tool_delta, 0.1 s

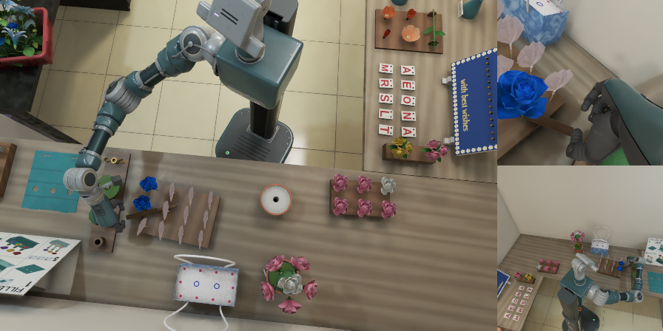R -439 1141 83, 18 98 4, 15 1 -99, 18, tips 17 24 106, 17 69 108, 6 44 75, -10 40 66, -21 39 59. Base. Camera 1238, 0 97 22, 100 0 0

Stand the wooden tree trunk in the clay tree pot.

R500500503501499500499t500500500i500500500m500500500r500500500l500500500 B500500500
